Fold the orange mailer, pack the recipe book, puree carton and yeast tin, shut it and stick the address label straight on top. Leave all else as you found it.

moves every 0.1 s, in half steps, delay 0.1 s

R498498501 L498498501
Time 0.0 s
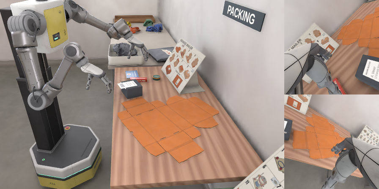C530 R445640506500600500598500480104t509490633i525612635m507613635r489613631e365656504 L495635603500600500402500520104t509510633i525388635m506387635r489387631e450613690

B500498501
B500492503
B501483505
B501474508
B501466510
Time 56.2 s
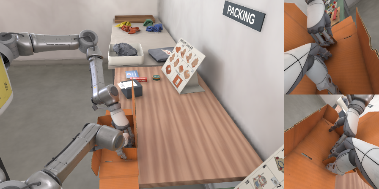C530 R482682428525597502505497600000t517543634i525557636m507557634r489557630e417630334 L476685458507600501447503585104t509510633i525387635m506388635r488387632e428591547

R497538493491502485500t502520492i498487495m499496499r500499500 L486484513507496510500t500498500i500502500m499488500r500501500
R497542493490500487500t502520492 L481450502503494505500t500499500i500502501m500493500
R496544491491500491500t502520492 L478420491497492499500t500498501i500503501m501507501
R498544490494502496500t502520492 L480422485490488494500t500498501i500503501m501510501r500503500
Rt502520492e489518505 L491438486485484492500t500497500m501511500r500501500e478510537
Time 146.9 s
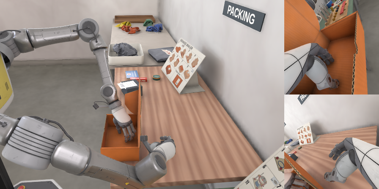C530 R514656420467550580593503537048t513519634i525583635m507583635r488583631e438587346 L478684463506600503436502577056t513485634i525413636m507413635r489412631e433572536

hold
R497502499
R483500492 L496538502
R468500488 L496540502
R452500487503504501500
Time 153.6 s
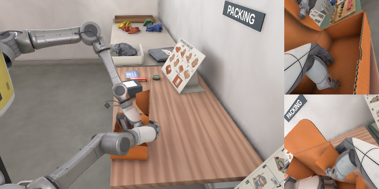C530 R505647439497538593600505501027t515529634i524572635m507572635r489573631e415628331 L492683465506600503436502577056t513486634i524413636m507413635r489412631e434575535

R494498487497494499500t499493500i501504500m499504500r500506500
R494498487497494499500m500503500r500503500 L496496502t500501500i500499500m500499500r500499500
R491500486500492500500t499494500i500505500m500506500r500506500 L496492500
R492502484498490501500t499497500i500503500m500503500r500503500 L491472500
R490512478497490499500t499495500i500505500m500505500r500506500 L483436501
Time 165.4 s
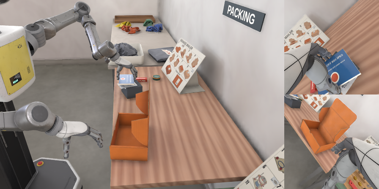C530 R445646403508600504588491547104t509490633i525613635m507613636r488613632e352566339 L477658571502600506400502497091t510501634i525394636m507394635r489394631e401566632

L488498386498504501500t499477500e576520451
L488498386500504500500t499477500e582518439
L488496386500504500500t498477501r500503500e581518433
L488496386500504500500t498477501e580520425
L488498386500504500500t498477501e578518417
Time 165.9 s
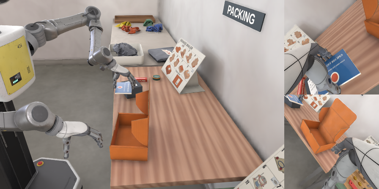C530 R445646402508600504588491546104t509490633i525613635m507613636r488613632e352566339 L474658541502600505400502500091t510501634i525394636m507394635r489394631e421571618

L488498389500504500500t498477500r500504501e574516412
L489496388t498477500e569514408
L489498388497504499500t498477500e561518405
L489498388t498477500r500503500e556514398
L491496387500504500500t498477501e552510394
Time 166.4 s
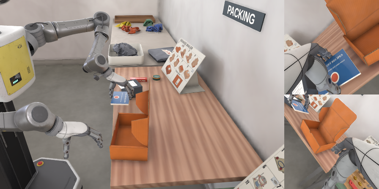C530 R445646402508600504588491547104t509490633i525613635m507613636r488613632e352566339 L471658509502600505400502503091t510501634i525394636m507394635r489394632e442576591

L491496387500504500500t498477501e545512393
L489498388500504500500t498477501e537512390
L490498390499504498500t498477500r500504501e529514393
L492498389t498477500e523516394
L502498391497504499500t498477500m500506500e514514394
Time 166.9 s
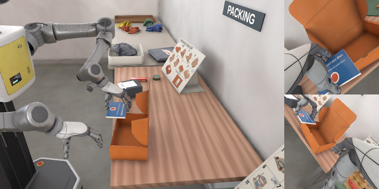C530 R445646402508600504588491547104t509490633i525613635m507613636r488613632e352566339 L470658483502600506400502506091t510501634i525394636m507394635r489394631e449578568

L516498397t498477500r500503500e509510405
L548502420t498477501e504508423
L578510446t498477501e502514448
L579528472t498477501e500528467
L558562488t498477500r500504501
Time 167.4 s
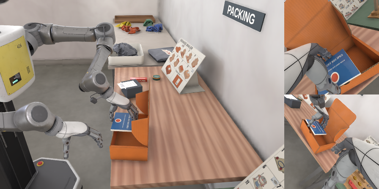C530 R445646402508600504588491546104t509490633i525613635m507613636r488613632e352566339 L481660461502600505400501507091t510501634i525394636m507394635r489394631e452580546

L531582496499502498500t498477500
L512592501t498477500
L501578506t498477500r500503500e495556485
L496556506t498477501
L499534507t498477501
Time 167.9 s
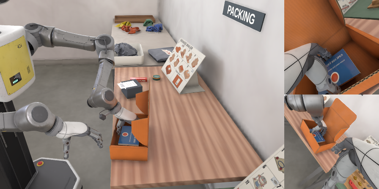C530 R445646402508600504588491547104t509490633i525613635m507613636r488613632e352566339 L486680459502600506400501508091t510501634i525394636m507394635r489394631e451594541

L498524505t498477501r500504501
Lt498477500
Lt498477500
L499498503t498477500r500503500
Lt498477500
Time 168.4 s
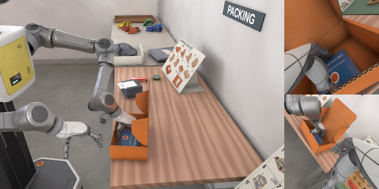C530 R445646402508600504588491547104t509490633i525613635m507613636r488613632e352566339 L486684459502600505400502508091t510501634i525394636m507394635r489394632e450598541

Lt498477501
Lt498477501
Lt498477501r500504501
L498498505t498477500
Lt498477500
L500500504t498477500r500503500
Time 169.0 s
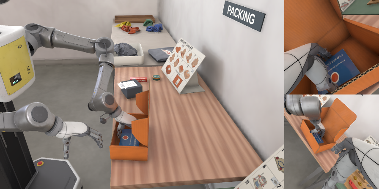C530 R445646402508600504588491547104t509490633i525613635m507613636r488613632e352566339 L486684460502600505400502508091t510502634i525394636m507394635r489394632e450598541

Lt498477500
Lt498477501
Lt499487501i499507501m500503500r500502500
Lt500499500i500501500m500501500r500500501
Lt500501500i500499500m500499500r500499500
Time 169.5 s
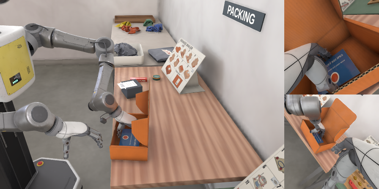C530 R445646402508600504588491547104t509490633i525613635m507613636r488613632e352566339 L487684460502600505400502508091t510502634i525395636m507394635r489394631e450598542

hold
L497498504500498500500t500500501i500499500m500498500r500499500
Li500498500m500498500r500498500
L498498501500500500500t499504500i500497500m500495500r500495500
Lt499508498i500495499m500495500r500495500
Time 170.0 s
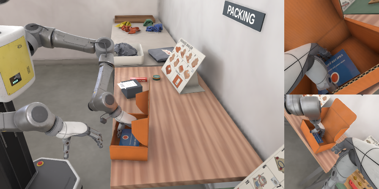C530 R445646402508600504588491547104t509490633i525613635m507613636r488613632e352566339 L487684460502600505400502507096t510504634i526392636m507392635r489392632e450598542

Lt499508498r500496500
Lt499505499
Lt500500501i499498499r500499500
hold
hold
hold
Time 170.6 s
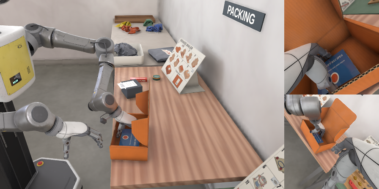C530 R445646402508600504588491547104t509490633i525613635m507613636r488613632e352566339 L487684460502600505400502507104t509510633i525391636m507387635r489387632e450598541

L499486503t500499500m500501500
L499462503i501495498
L499432503t500498501i501495499m500502501r500502500e506454508
L499404503i500497499m500502500e508436507
L485396505t500498501i500500499m500503500r500503500e506428513
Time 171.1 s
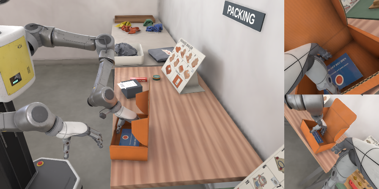C530 R445646402508600504588491547104t509490633i525613635m507613636r488613632e352566339 L487675460502600505400502507104t509509633i525389635m507388636r489388632e451594543

L458410513t500494501i500502500m500501500e503440521
L433438531500498500500t500499500i500502500m500501500r499500500e502454532
L423466556500490500500t500498500i500503501m500502500r500502500
L436486581501482502500t500489502i500509502m500505500r500503500
L466496602501474502500t500499500i500502500m500502500r500502500
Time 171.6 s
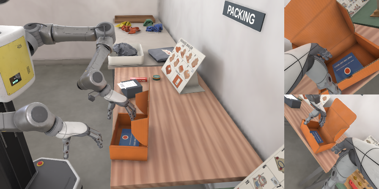C530 R445646402508600504588491547104t509490633i525613635m507613636r488613632e352566339 L472658470503600504400503501094t510503635i525394636m507392635r489392632e451580554

L493500616501468502500t500499500r500503500e491496575
L504502622503466501500t499490500i500504500m500504500e489490580
L506500621503464501500t500502499i500501500m500503500e485492576
L506500621501464502500t499501499i500501500m500501500r500502500e480494580
L507502623501464502500t499493500i500506500m500504500r500502500e476496580
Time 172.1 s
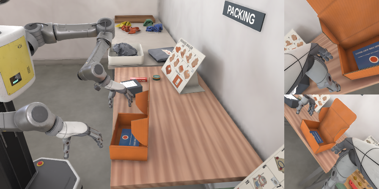C530 R445646402508600504588491547104t509490633i525613635m507613636r488613632e352566339 L473658496501600505403502475085t511498635i525397636m507396635r489394632e449578570

L509502624503466501500t500501499i500500499m500501500e472496577
L512500620503466501500t500493500i500503500m500504500r500503500e470496576
L514500619501464502500t499505499i500498500m499500500r500502500e466492573
L518498618500464500500t500502500m500501500r500502500e464488570
L520498617502466499500i500500499r500502500
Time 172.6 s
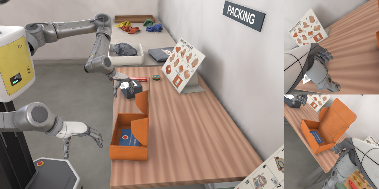C530 R445646402508600504588491547104t509490633i525613635m507613636r488613632e352566339 L476658527498600505415501447081t511497634i525399636m506399635r489398632e442577591

L522498618502466499500t500499500i500502500m500502500r500502500
L522500618502466499500t500492500i500503500r500502500
L524498617500466500500t500502499i500502500m500501500r500501500e464488546
L523498615500466500500t500500499m500502500r500502500
L523496615502466499500t499500500m500501500r500503500
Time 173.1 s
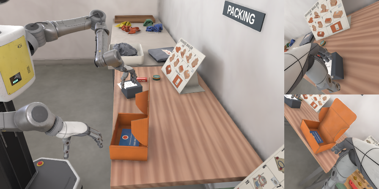C530 R445646402508600504588491546104t509490633i525613635m507613636r488613632e352566339 L482658557497600504435501424078t511496634i525402635m506401635r489400631e431574608

L521498616502466499500t501487501i500505501m500504500
L523496615502466499500t500497500i500503500m500502500e472492529
L521498616500466500500t500496500i500503500r500502500e475492523
L523496615500466500500t500489499i500508500m500505500r500503500e480496518
L521498616502466499500t500501500i500501500m500502500r500502500e482502517
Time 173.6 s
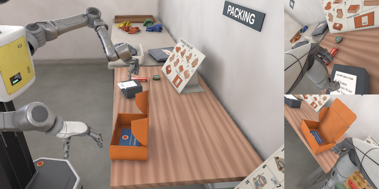C530 R445646402508600504588491547104t509490633i525613635m507613636r488613632e352566339 L489658586495600503461501408069t512491634i525406636m506404635r489404631e422572617

L523496615502466499500t500495500i500504500m500503500r500503500e491502509
L523498615502466499500t499506500i500497500r500502500
L522502613502466499500t500502500i500500499m500502500r500503500
L521516610502468499500i500499500m500502500
L517532587502474499500m501500500r500502500
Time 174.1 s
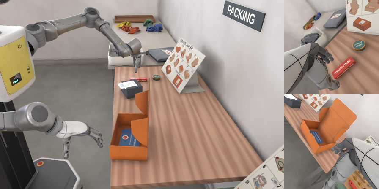C530 R445646402508600504588491547104t509490633i525613635m507613636r488613632e352566339 L495659615494600502491501400064t512489634i525409635m506408635r489408631e419572621

L510548549t500495500i500502501m500501500
L501548513502496499500t500500499i500501500m500501500
L497528499t500496500i500502500m500502500
Lt500502500i500500499m500501500e509500491
hold
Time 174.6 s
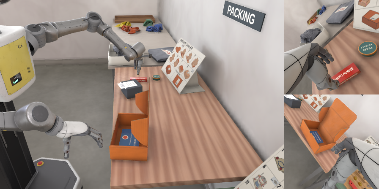C530 R445646403508600504588491547104t509490633i525613635m507613636r488613632e352566339 L497668625494600502500502400060t513486634i525410636m507410635r489409631e421579619

Li500499500
hold
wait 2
L498498496
hold
L496498497
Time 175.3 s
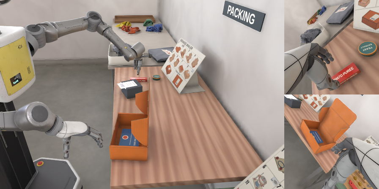C530 R445646403508600504588491547104t509490633i525613635m507613636r488613632e352566339 L497668624494600502500502400062t512488634i525409636m507410635r489409631e421578619

L497498499
hold
L497500499t500499500i500501500m500502500r500501500
L498514496t500498500m500501500r500502500
L498530496t500493500i500503500m500502500r500504500
L498540496500498500500t500498500i500502500m500502500r500502500
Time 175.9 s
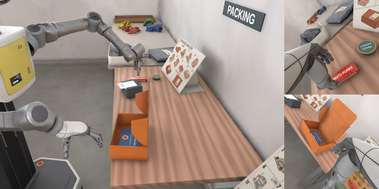C530 R445646403508600504588491547104t509490633i525613635m507613636r488613632e352566339 L497670624494600502500502400060t512487634i525410636m507411635r489410631e422579619

L498544496t500499500i500501500m500501500r500503500
L498546496t500495500i500504500m500503500
L499542498t500499500i500503500m500502500
L497534499t500496500
L497524499t500503500
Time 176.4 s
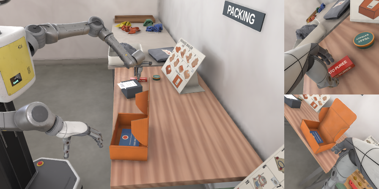C530 R445646403508600504588491547104t509490633i525613635m507613636r488613632e352566339 L497682623494600502501502400052t513482634i525415636m507414636r489414631e425587616

L498512501
L497504499
Lt500501500
Lt500498500i500501500m500502500r500502500
Lt501495500i500505500m500505500r500505500
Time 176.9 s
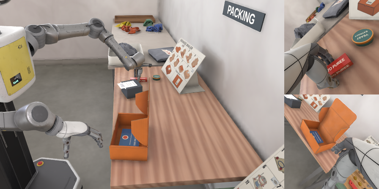C530 R445646403508600504588491547104t509490633i525613635m507613636r488613632e352566339 L497684623494600502501502400054t513484634i525415636m507414636r489414631e425588615

Lt501492500i500508500m500508500r500508500
Lt502490500i500511500m500510500r500510500
Lt502489500i500511500m500511500r500511500
Lt502490500i500506500m500507500r500505500
Lt500500499i500501500m500501500r500506500
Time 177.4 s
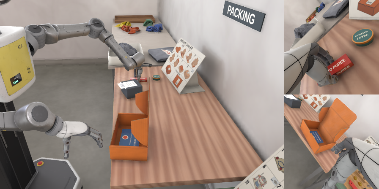C530 R445646403508600504588491547104t509490633i525613635m507613636r488613632e352566339 L497684623494600502501502400032t514474635i525426636m507426636r489426632e425588615

Lt500495498i500503499m500500499r500502499
Lt501490497i499506498m500502498
L498498501t501485497i499507498m500503498r500502499
Lt501487497m500503499r500501500
Lt501487497m500503499
Lt501487497
